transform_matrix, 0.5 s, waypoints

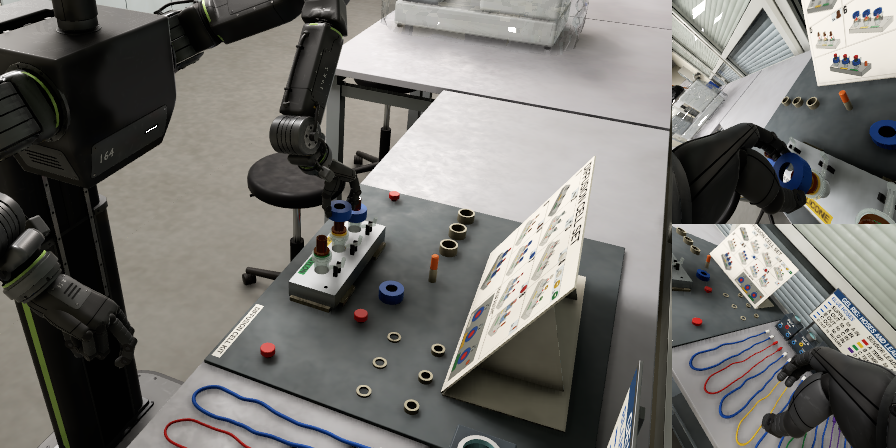R 362 -371 1026, 0 0 -100, 97 26 0, 42, tips 13 12 105, 20 66 105, 5 67 105, -8 33 55, -18 33 50. L 430 203 941, 0 0 -100, -43 -90 0, 40, tips 13 -12 105, 20 -65 106, 5 -65 105, -9 -35 47, -18 -35 43. Base. Camera 858 -802 1602, -33 77 -54, 91 41 3
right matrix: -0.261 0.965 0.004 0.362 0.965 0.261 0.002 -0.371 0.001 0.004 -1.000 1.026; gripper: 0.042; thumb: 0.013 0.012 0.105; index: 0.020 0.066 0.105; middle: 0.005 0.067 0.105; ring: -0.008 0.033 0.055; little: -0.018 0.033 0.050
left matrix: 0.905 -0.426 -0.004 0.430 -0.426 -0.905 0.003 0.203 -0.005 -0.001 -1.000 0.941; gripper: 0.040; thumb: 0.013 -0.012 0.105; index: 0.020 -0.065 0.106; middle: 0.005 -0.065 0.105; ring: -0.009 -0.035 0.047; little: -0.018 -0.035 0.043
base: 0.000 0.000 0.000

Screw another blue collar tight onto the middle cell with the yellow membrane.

right matrix: -0.261 0.965 0.004 0.362 0.965 0.261 0.001 -0.371 0.000 0.004 -1.000 1.026; thumb: 0.013 0.013 0.105; middle: 0.005 0.068 0.105; ring: -0.008 0.033 0.054; little: -0.017 0.033 0.050
left matrix: 0.905 -0.426 -0.004 0.430 -0.426 -0.905 0.004 0.204 -0.006 -0.002 -1.000 0.926; gripper: 0.025; thumb: 0.015 -0.035 0.100; index: 0.019 -0.052 0.104; middle: 0.004 -0.053 0.102
